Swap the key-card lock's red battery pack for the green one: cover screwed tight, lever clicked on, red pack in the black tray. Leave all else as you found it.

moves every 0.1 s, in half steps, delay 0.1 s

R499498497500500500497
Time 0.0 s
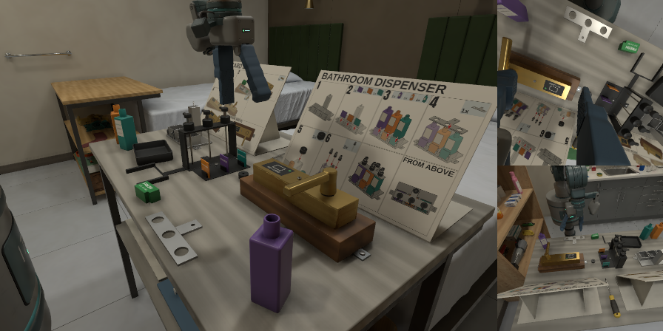C523 R490528405500600500434500575090e439402352

R507500492499500502500
R520506484499502504489
R545514469495504507500
R565522455494506511492
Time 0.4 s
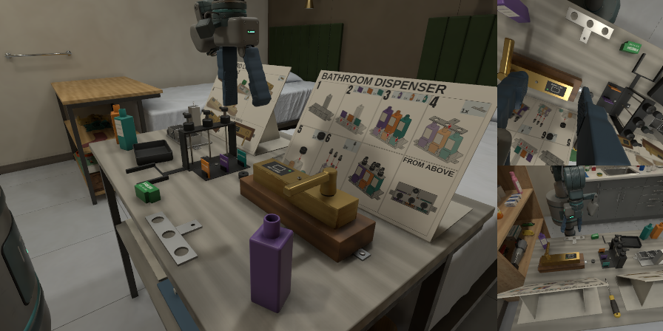C523 R492529403498600500434499575079e440403352

R584526442491506514500
R590530436490508516491
R595532434490508516500
R595532434492508516493
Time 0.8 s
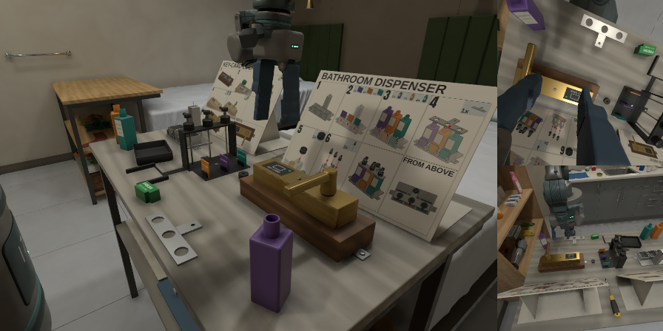C523 R509535392488599494438497579062e453411352

R592530437493508514500
R584528441492506512500
R568522452492506510500
R546516465495504507500
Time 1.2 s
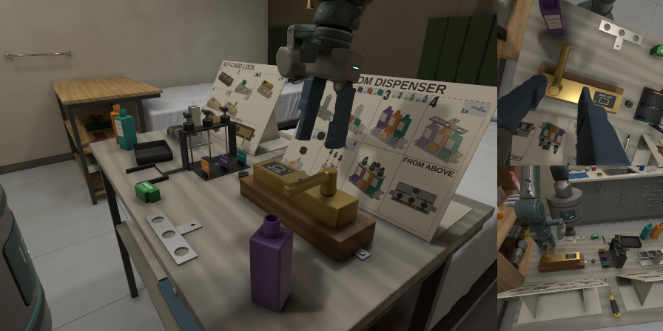C523 R527541379477597490442495582054e469425348

R524506481497502503500
R506500494498500499497
hold
hold
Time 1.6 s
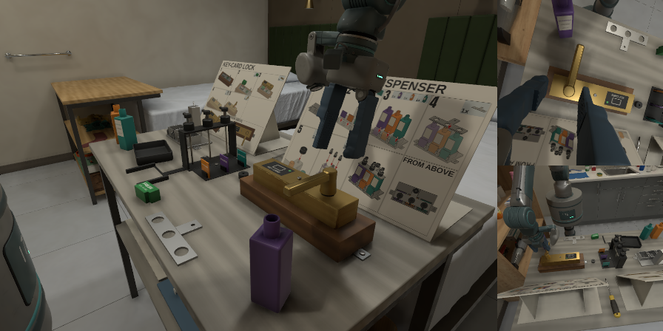C523 R532543376474596489444495583051e475432347

R498498499500500500500
hold
hold
hold
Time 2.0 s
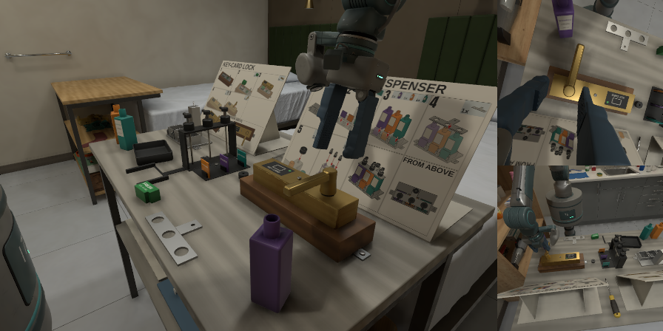C523 R532543376474596489444495583051e475432347

hold
hold
R496494501
R494494500
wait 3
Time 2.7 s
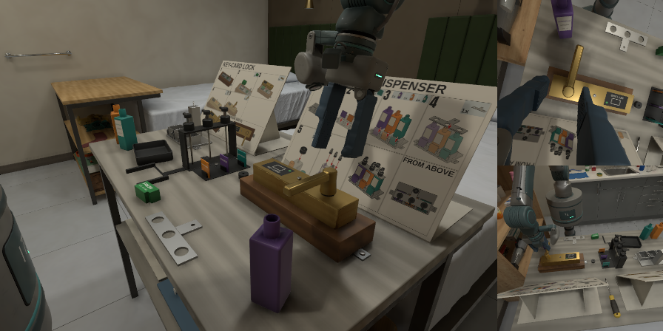C523 R532543376474596489444495583051e475432347

R497512501500500500497
R497530501500500500495
R497550501
R497560501501498498500
R496560501
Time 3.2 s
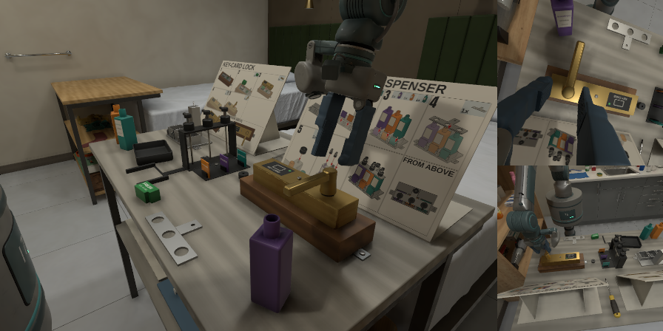C523 R532548376474596489444495583046e477435348

R496554499500500500494
R499538496
R503526492
R502512494501500498500
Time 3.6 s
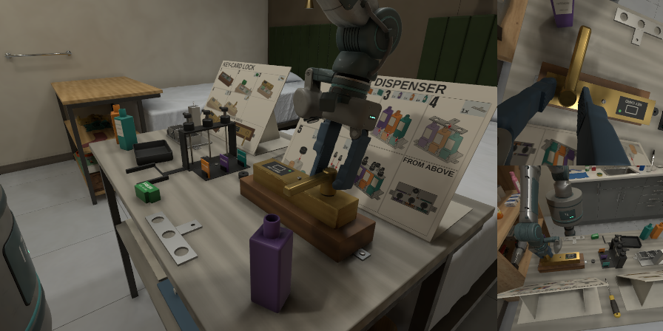C523 R532560376474596488444495582040e480441349

hold
hold
hold
R496496501500500500460
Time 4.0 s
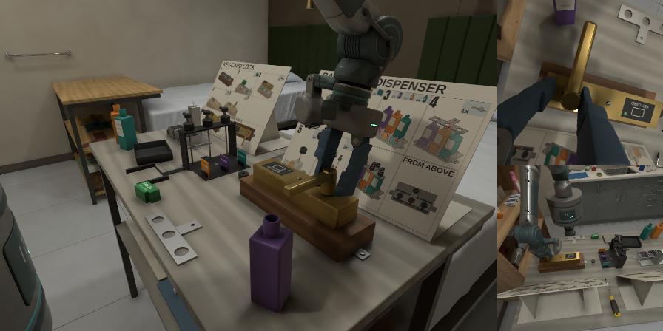C523 R533562375474596489444495582040e480442349

hold
hold
hold
hold
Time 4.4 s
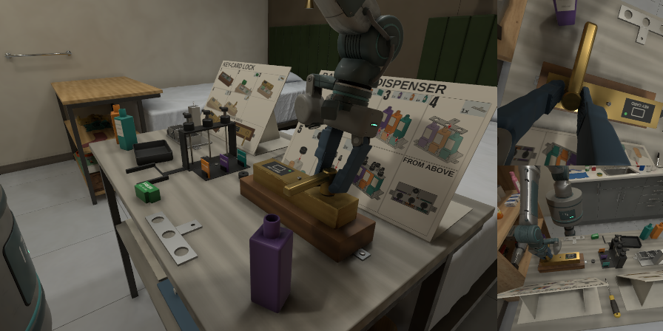C523 R533562375474596489444495582027e480442349

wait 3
R497482503
R497468503
R497452503
R496456501
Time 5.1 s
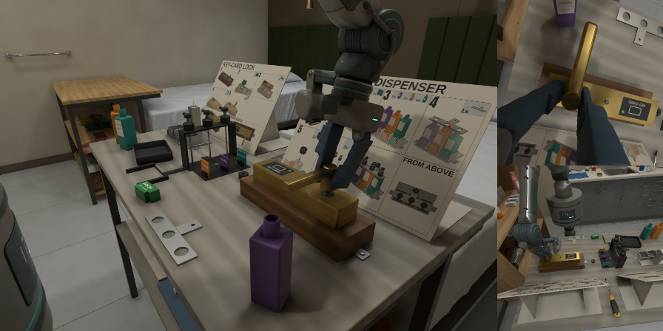C523 R533558375474596489444495583027e480441349

R497472501
R498488499
R498496499
hold
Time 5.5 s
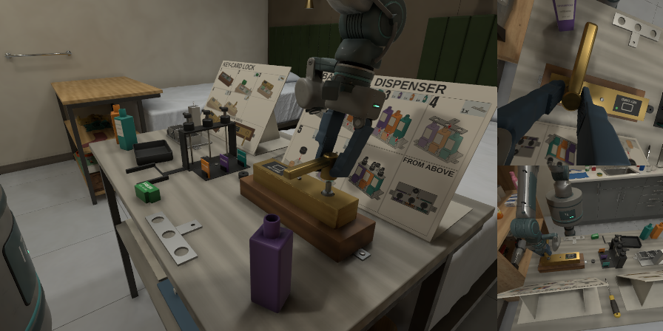C523 R533554375474596489444495582027e478438348

hold
R499484491501500498500
R505478479502500494500
R515488450508500488500
R523514423512500483500
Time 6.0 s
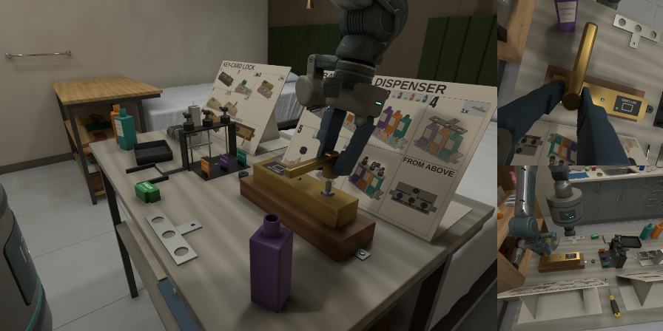C523 R533552373476596489444495582027e478435347

R531538407515500482500
R531554405513500481500
R527574416511500481500
R523586430510500482500
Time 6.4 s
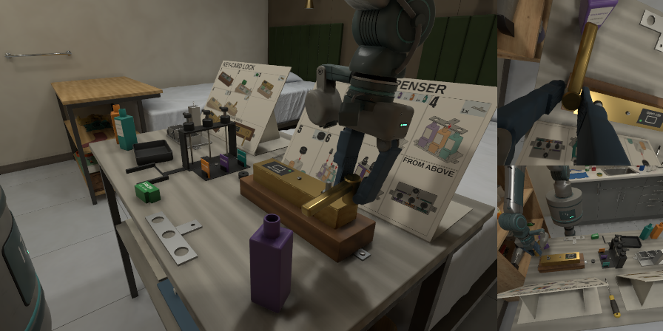C523 R539559357487599499443494582027e479431335

R516590448508500488500
R511582462505500491500
R503560480
R498538493
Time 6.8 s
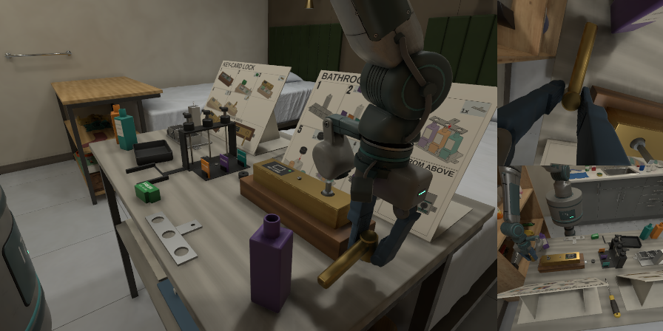C523 R543577345496600505442494581027e486439328

R497520501
R497514501
hold
R497500501501500498518
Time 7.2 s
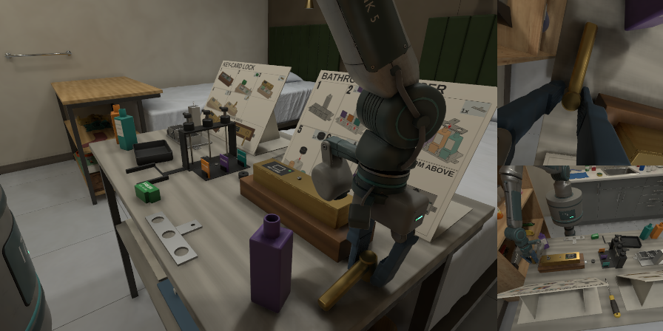C523 R543583344497600505442494581027e488443328

hold
hold
hold
R498496499
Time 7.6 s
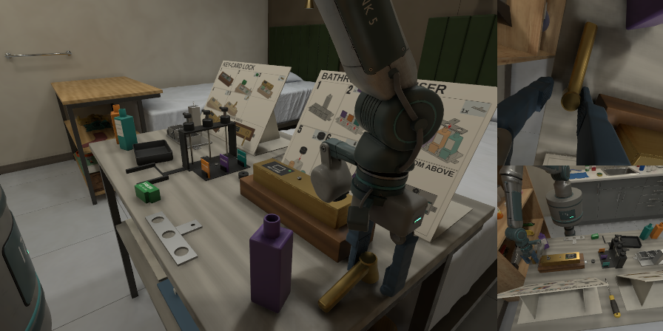C523 R543583344498600505442495581045e488443328

hold
hold
hold
R495482502
R494464506
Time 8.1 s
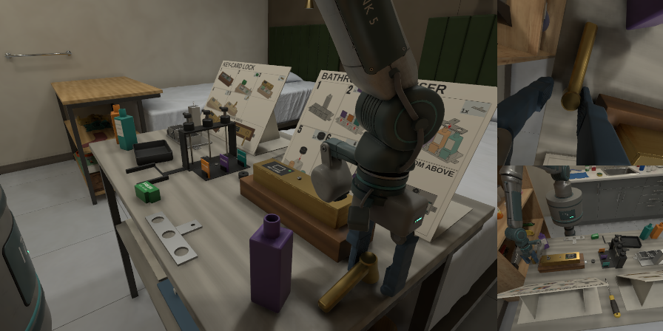C523 R543583344498600505442495581045e488443328

R494436504
R495414502
R494388506499494502500
R490378518496482505495
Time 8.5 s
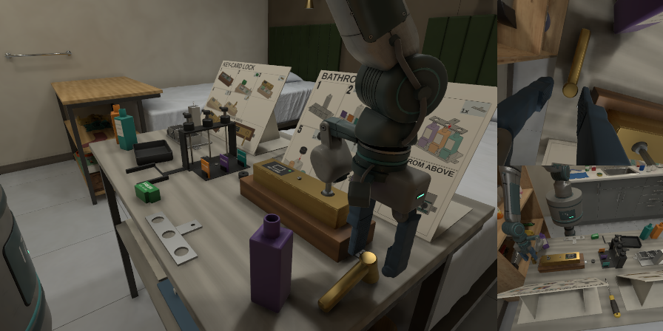C523 R543573345498600505442495582045e484435328

R475400548486452510500
R461432580478424515491
R454464601471406515500
R455478599471402511495
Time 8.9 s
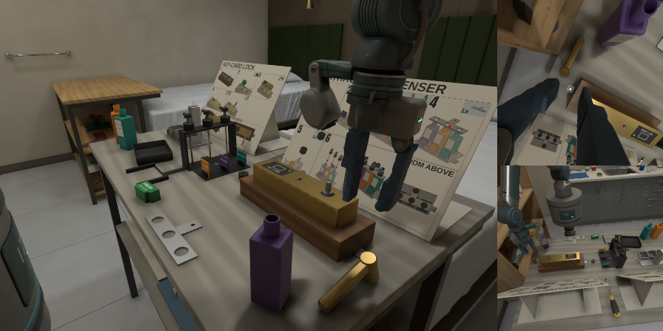C523 R539553353492600496421496562035e476426334

R454484594470404506500
R459484594470408500497
R462488597472410496500
R462492601473408493497
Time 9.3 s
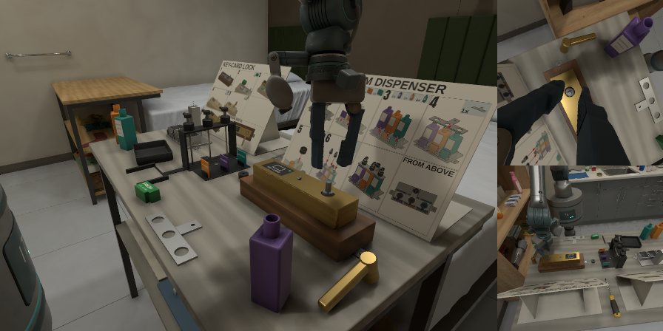C523 R531550373499596471400499501027e469427353

R463496606474408489500
R462498614476406483500
R464502621479406480500
R463506629481404476497
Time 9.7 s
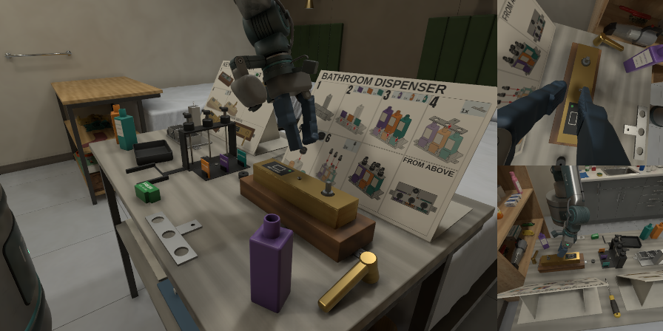C523 R524549394528588462420500441024e456427369

R464508632486406474500
R463510635490406473500
R463510635495406471500
R465512636499408472500
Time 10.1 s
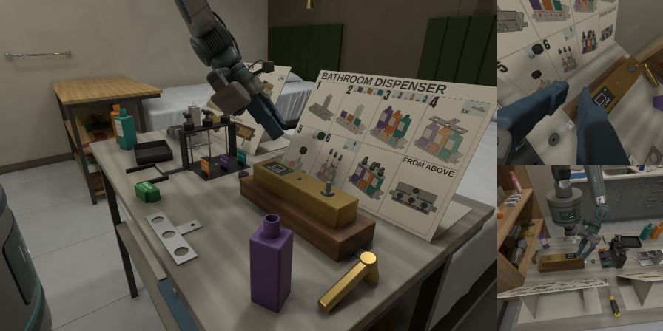C523 R517551421562577482473500404021e443429381

R480518635503414473500
R502524632507422475497
R536536621510438478500
R564542607509452482500
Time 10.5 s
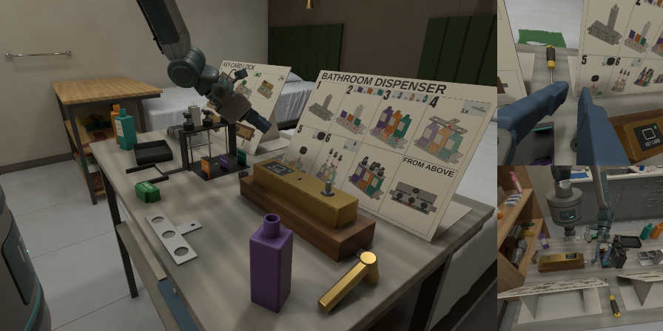C523 R512555449574563523531498405018e439435387

R581544590510466484500
R584540576509474486500
R567530555508482490500
R549518534506488494500
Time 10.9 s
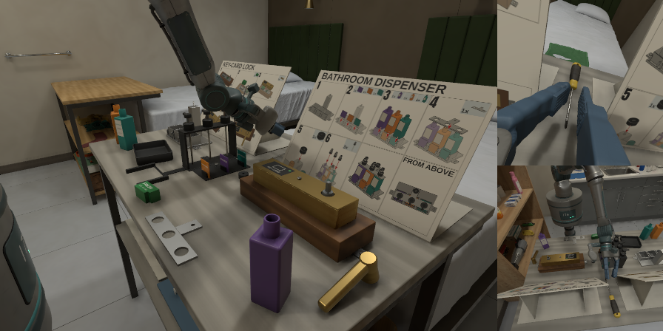C523 R525564469571554545555497417018e449453391

R527504514506494496500
hold
hold
hold
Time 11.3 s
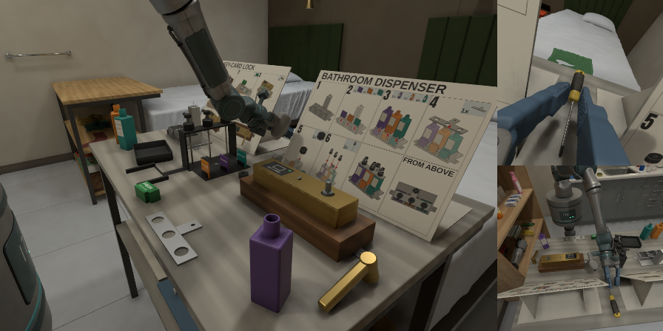C523 R531567474570550551560497420018e452460391

hold
R501498496
hold
hold
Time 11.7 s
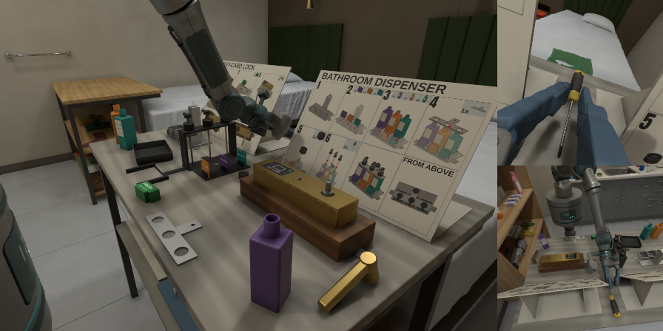C523 R532567474570550551560497420018e452461391

hold
R502496494
R504496495
hold
hold
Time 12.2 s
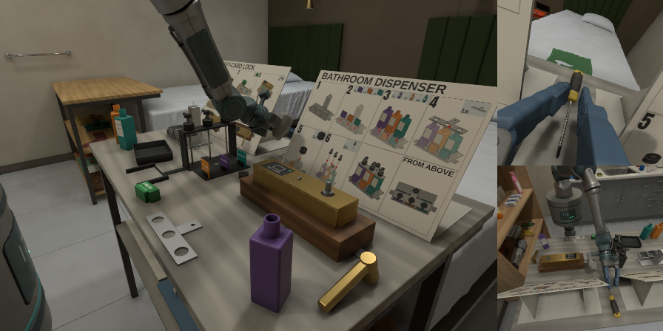C523 R532567473570550551560497420018e453461390

R499496497
hold
R499504497
R499518497501500496500
R501534498502498494500
R500544500503498492500
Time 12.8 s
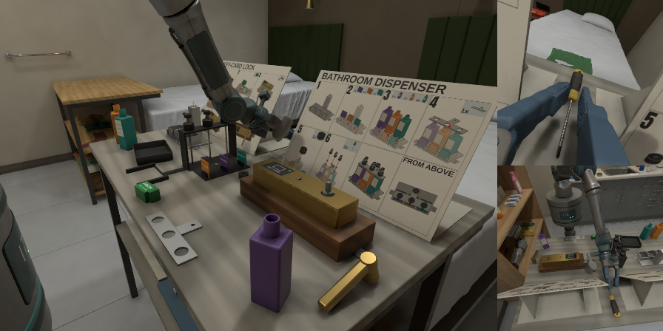C523 R532569473571549551560497420018e453462391

R501544498503498492500
R497536497
R499522497
hold
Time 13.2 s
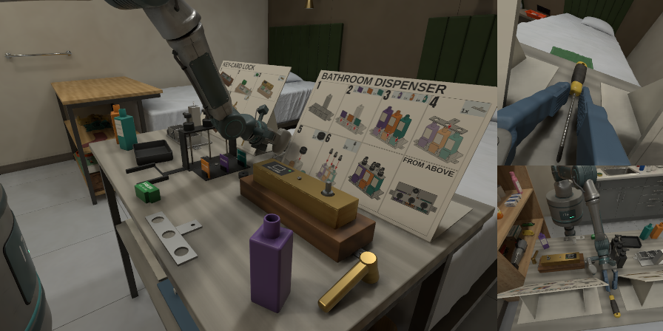C523 R532578473572546552560496420018e454472392

hold
R499496497
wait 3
R499498497
R496502499500502500500
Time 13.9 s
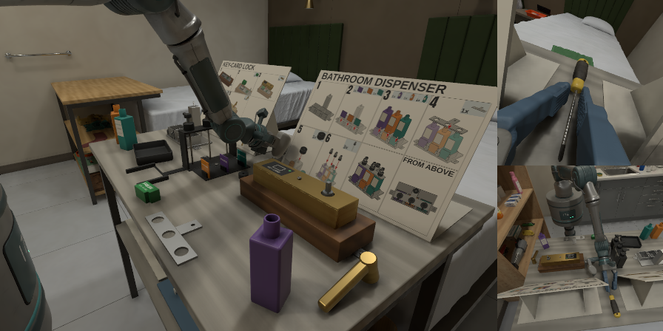C523 R532579474572546552561496421018e454473392

R496504501
R496506501
R497504497
R497504497
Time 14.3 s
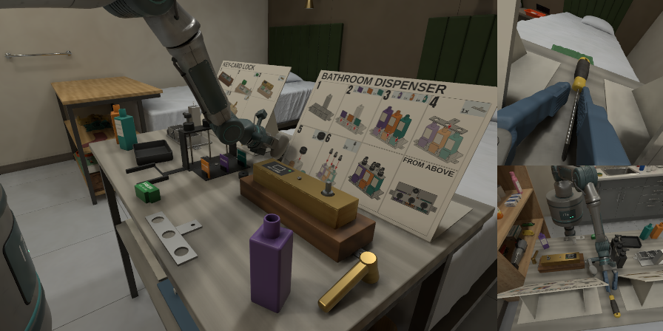C523 R532580474572546552560495420018e453474393

R499502497
R501502498
R501502496
R499502496
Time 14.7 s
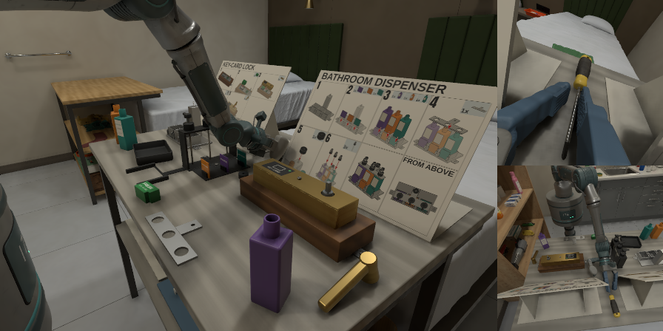C523 R531582474572546552560495420018e453475393

R499502496
R499504497
R499496497
hold
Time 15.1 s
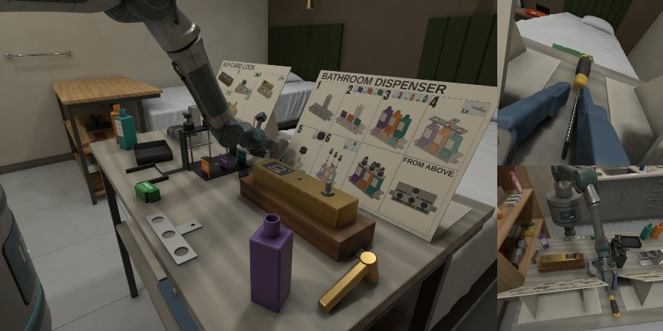C523 R531582474573545552560496420018e453476393

hold
hold
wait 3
R499498497500500500482
hold
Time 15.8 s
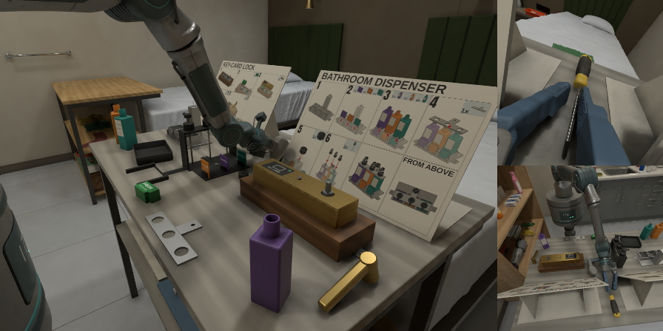C523 R531582474572546552560495420018e453476393

hold
hold
hold
hold
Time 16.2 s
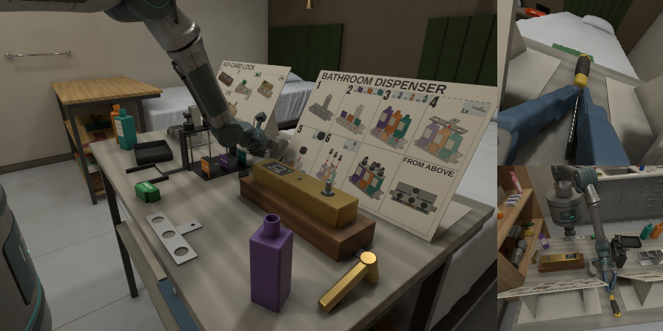C523 R531582474573546552560495420004e453476393

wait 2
R498486499
R498476499
R501466498
R501468496
R501478496
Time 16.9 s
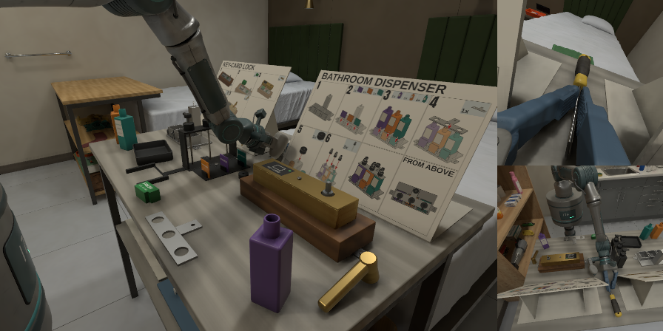C523 R531579474572546552560495420004e453473393

hold
hold
hold
R498474495
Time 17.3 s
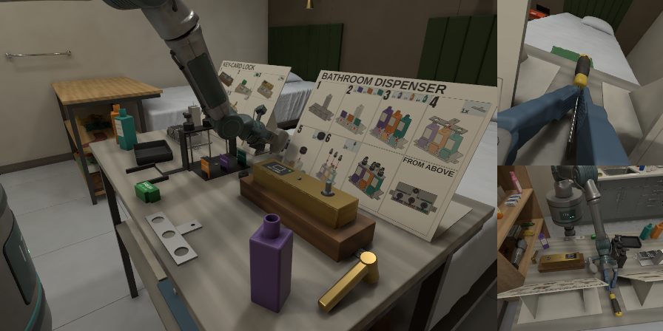C523 R531577474572546551560495420004e453471393

R491452488
R473428469
R449422446500502500500
R427426425501504498500
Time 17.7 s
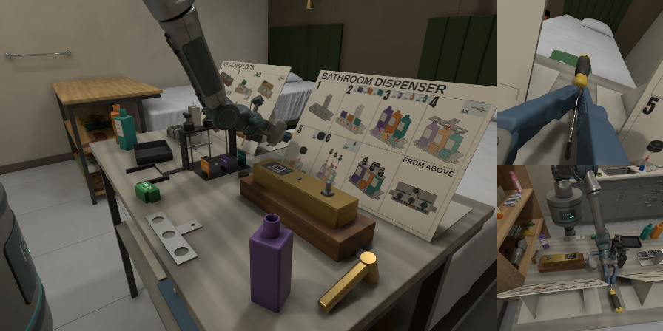C523 R528568470572546552560496420004e451462392

R414438413
R408448406500504500500
R410448405500506500500
R411452403500512500500
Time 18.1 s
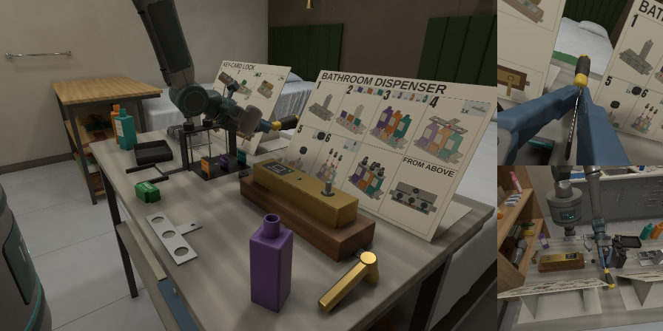C523 R511555454574545550558496419004e444441388

R413456397500522500500
R423468388500542500500
R436478380501564498500
R452494384501580498500
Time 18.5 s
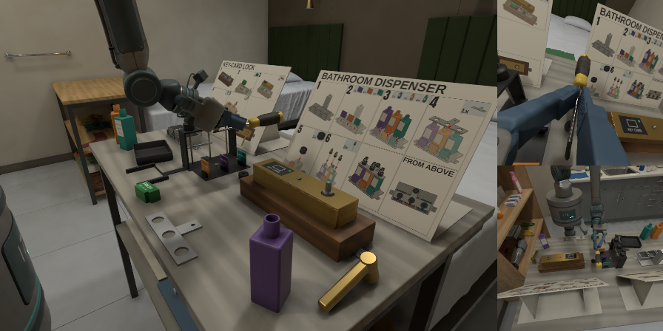C523 R494548433582545535541496409004e433428386

R464506390498590499500
R472514397498594499500
R472518399500594500500
R470520398500592500500
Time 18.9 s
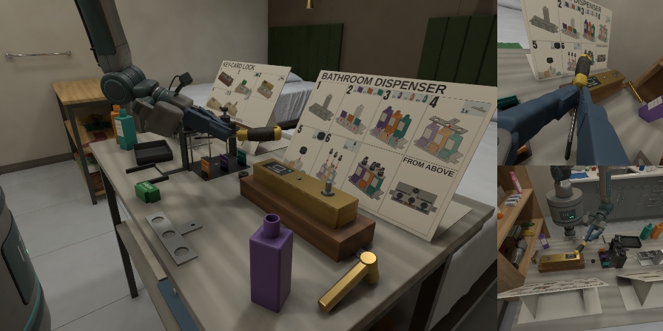C523 R487549412588545483482496402004e422430392

R468526398499590502500
R474548391499584502500
R483570390499576502500
R496590403500554500500
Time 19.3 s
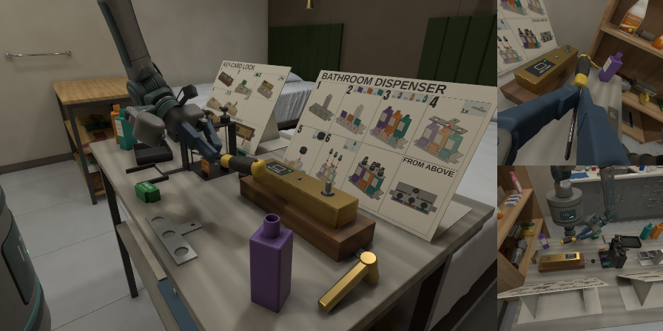C523 R482556392563545437431496428004e426439395

R502596427502534501500
R503590456502516501500
R501578479
R500556494
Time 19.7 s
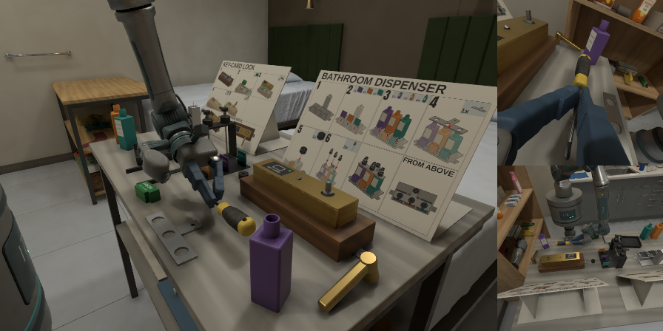C523 R482575380547545424416495445004e437455398

R499534496
R501514498
R501504498500500500513
hold
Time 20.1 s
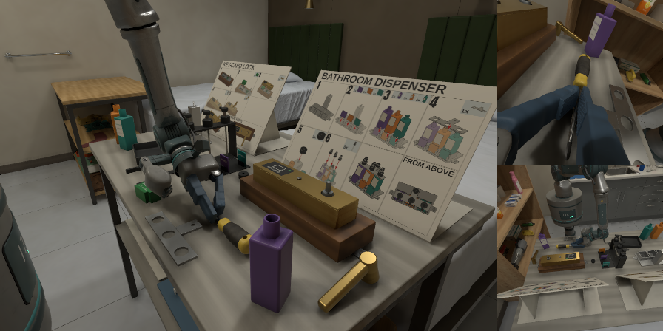C523 R482582379547546425417496445004e438462399

hold
hold
hold
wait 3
R497490497
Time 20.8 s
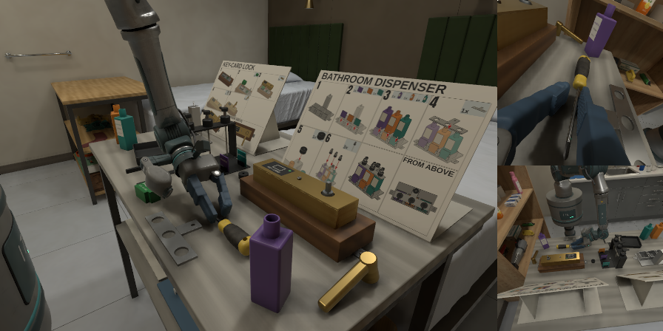C523 R482582379547545424416495445019e438463399

R496478494
R496462494
R498452495502504501507
R501450492507528505500
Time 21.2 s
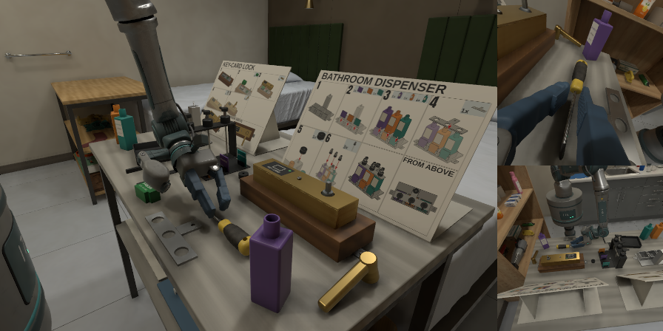C523 R482577379547545424417496445019e438459399

R503456486514556507516
R506470483521580507500
R505486480523590506510
R503492484525596502500
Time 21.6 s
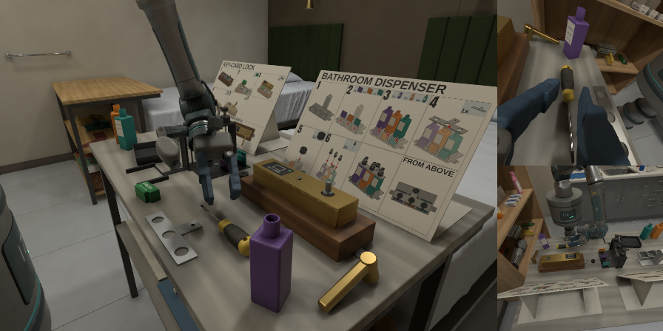C523 R482570377513555418402496481039e446452392

R503494484524598498505
R504494489524598492500
R508498490524600487500
R511500493523602483500
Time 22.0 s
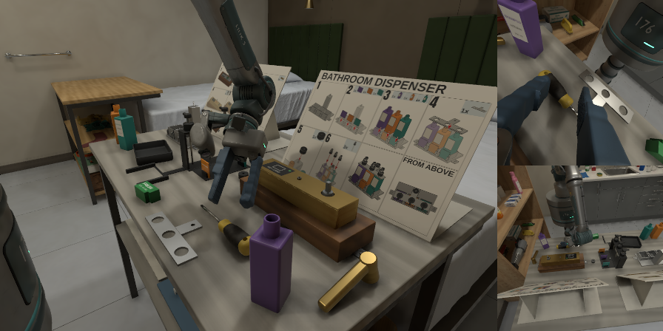C523 R483569375465569436411496546050e463449377

R513502492520604479500
R515502493517604476500
R517502493511604474500
R521502495505604472500
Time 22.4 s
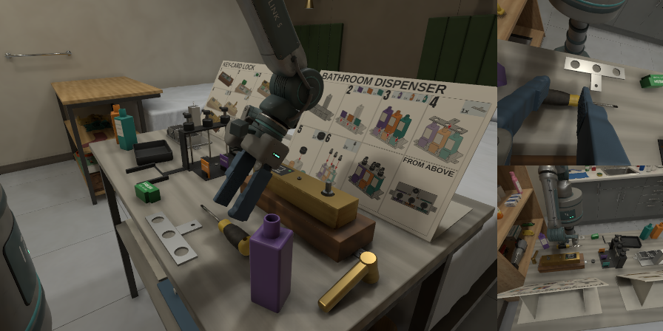C523 R486570373445581481463497593050e474441359

R521502495499604472500
R524502493495604471500
R524502492490602473500
R525502490485598476500
